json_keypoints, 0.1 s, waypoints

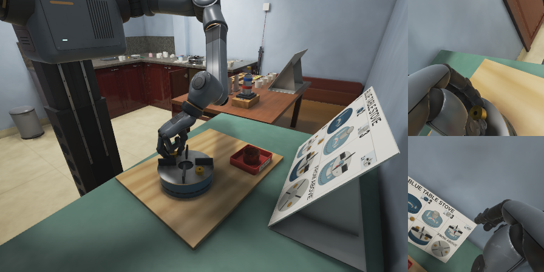R 599 67 557, 0 0 -100, 100 0 0, 96, tips 17 -13 122, 29 106 123, 6 107 125, -18 107 121. L 447 -2 83, 1 0 -100, 51 86 1, 15, tips 15 -32 122, 25 -63 124, 6 -63 124, -14 -42 57. Camera 824 -385 424, -50 72 -47, 83 56 -1
{"right": {"points": [598.8, 66.7, 677.2, 540.7, 66.8, 557.3, 656.7, 66.8, 557.2], "thumb": [16.8, -12.7, 121.9], "index": [29.1, 106.0, 123.5], "middle": [5.6, 107.0, 124.6], "ring": [-18.0, 106.8, 121.1]}, "left": {"points": [445.4, -2.3, 202.7, 455.8, 12.7, 82.8, 437.9, -17.5, 82.6], "thumb": [14.9, -31.6, 122.4], "index": [25.0, -63.4, 124.3], "middle": [5.6, -62.9, 123.6], "ring": [-13.5, -42.3, 56.6]}}

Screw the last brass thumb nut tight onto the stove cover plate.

{"right": {"points": [598.1, 68.8, 677.6, 540.1, 68.8, 557.6, 656.1, 68.8, 557.6]}, "left": {"points": [445.0, -1.0, 201.9, 450.9, 8.3, 82.0, 440.0, -9.2, 81.9], "thumb": [17.6, -34.5, 121.8], "index": [25.0, -63.6, 124.8], "middle": [5.6, -62.0, 124.2], "ring": [-13.4, -42.3, 56.5]}}
